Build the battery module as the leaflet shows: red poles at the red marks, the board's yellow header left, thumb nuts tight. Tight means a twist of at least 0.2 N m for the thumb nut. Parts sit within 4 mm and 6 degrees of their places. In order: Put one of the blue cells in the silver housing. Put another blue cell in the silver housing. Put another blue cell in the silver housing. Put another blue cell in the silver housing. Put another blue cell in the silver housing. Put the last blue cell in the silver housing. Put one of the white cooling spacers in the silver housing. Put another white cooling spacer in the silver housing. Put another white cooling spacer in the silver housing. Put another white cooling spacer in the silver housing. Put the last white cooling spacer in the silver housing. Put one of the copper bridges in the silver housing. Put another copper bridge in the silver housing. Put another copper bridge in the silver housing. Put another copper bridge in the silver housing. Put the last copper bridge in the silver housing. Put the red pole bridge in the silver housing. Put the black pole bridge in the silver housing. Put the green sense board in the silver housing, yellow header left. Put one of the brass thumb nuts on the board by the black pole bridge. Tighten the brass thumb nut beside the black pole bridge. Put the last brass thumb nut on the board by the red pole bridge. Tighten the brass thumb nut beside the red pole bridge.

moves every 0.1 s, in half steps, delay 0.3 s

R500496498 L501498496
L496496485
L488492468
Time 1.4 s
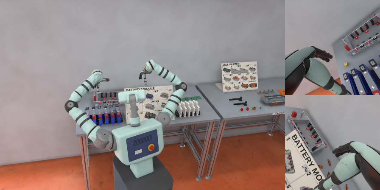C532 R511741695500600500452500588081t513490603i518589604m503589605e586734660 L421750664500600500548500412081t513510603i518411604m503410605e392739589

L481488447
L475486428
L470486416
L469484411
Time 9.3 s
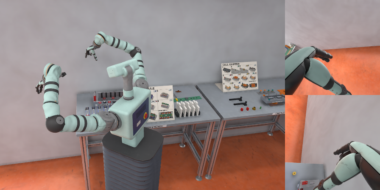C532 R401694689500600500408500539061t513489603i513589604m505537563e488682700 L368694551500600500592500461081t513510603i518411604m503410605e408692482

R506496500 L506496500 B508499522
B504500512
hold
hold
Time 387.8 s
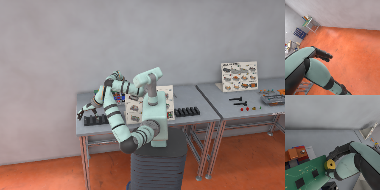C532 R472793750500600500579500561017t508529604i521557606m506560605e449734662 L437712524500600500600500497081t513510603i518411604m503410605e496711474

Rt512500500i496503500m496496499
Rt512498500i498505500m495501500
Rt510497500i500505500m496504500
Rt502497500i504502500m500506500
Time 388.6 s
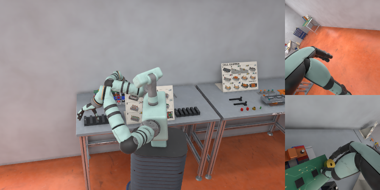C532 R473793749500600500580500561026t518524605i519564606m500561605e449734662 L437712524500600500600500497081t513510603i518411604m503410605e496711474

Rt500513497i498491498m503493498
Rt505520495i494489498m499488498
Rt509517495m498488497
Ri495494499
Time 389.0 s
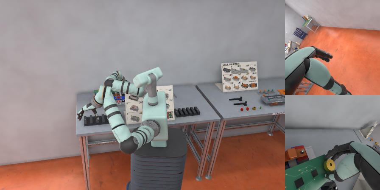C532 R473793749500600500580500560019t507527604i527555605m511563605e449734662 L437712524500600500600500497081t513510603i518411604m503410605e496711474

Rt509516495m497489497
Rt509517494i495494498m496489497
Rm495489497
Rt509518493i495494497
Rt510518493i495494498m496488497
Ri495494498m496488497
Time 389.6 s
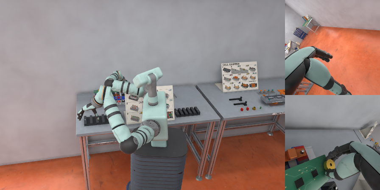C532 R473793749500600500580500561017t508528604i523555606m510560605e449734662 L437712524500600500600500497081t513510603i518411604m503410605e496711474

Ri495493498
Rt508499500i497502500m497498500
Rt508497500i499505500m497500500
Rt508495500i501506500m496502500
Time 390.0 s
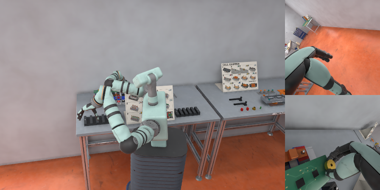C532 R472793750500600500579500561018t508528604i520557605m505560605e449733662 L437712524500600500600500497081t513510603i518411604m503410605e496711474

Rt503497500i503503500m498503500
Rt497498500i505500500m503504500
R502496501t492499500i507496500m507504500
Rt490501500i507494500m509503500
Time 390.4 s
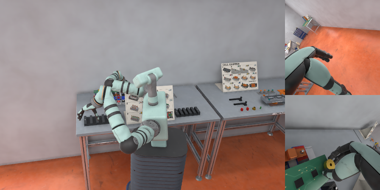C532 R473793749500600500580500561026t516524604i520563605m501561606e449734662 L437712524500600500600500497081t513510603i518411604m503410605e496711474

Rt493503500i505494500m507500500
Rt499510498i499493499m503495498
Rt504518496i495490498m500489497
Rt506520494i493490497m498487497
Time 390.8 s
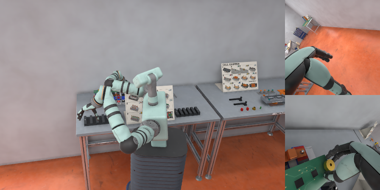C532 R473793749500600500580500560025t506524604i528558605m510565606e449733662 L437712524500600500600500497081t513510603i518411604m503410605e496711474

Rt509516496i495493499
hold
Rt509516495i496494498m497489497
Rt509517494
Ri496494498m496489497
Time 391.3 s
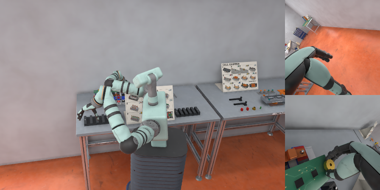C532 R473793749500600500580500560017t508528604i525555606m511560605e449733662 L437712524500600500600500497081t513510603i518411604m503410605e496711474

Ri496494498m496489497
Ri495494498m496489497
hold
Rt510517493m497489496
Rt504498500i500503500m498500500
Rt504495500i502505500m497503500
Rt504495500m498504500
Rt501497500i503502500m500504500
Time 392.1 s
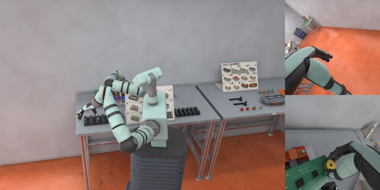C532 R472793750500600500579500561018t508528604i521557605m507560605e449733662 L437712524500600500600500497081t513510603i518411604m503410605e496711474

Rt497499500i504498500m504503500
Rt494500500i505496500m506502500
Rt494502500i504496500m505500500
Rt498506499i500495499m503496499
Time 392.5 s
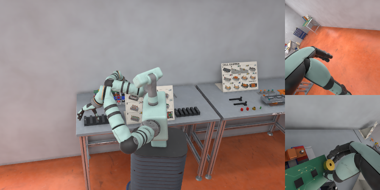C532 R473793749500600500580500560027t511523604i525561605m506565605e449733662 L437712524500600500600500497081t513510603i518411604m503410605e496711474

Rt503515497i496492498m500491498
Rt507520495i494489498m498487498
Rt510517496i495493499m497488498
hold
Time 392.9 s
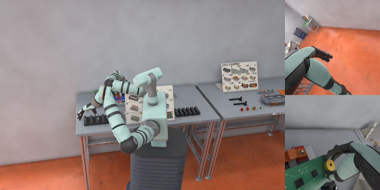C532 R473793749500600500580500560018t506528604i527555605m511562604e449733662 L437712524500600500600500497081t513510603i518411604m503410605e496711474

Rt509516495
Ri496494498
hold
Rt509517494m497489496
hold
Ri496494498m496489496
hold
Rt502499500i500501500m499500500
Rt501496500i502503500m499503500
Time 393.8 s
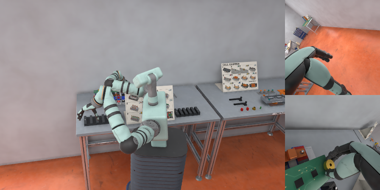C532 R473793750500600500579500561017t508529604i523556605m509560605e449733662 L437712524500600500600500497081t513510603i518411604m503410605e496711474

Rt501495500i503504500m499504500
Rt500496500i503503500
Rt498498500i503500500m501503500
Rt497500500i503498500m503502500
Rt497501500i503497500m504501500
Rt499504500i500497500m503498500
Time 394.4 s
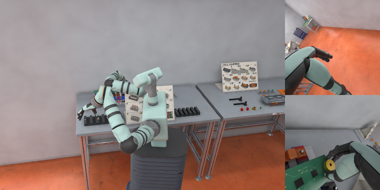C532 R473793749500600500580500560026t508524604i526560605m508564605e449733662 L437712524500600500600500497081t513510603i518411604m503410605e496711474

Rt502511498i497494499m500493499
Rt506518495i494490498m498488497
Rt506520494i494490498m497488497
Rt509516495i495494498m497489497
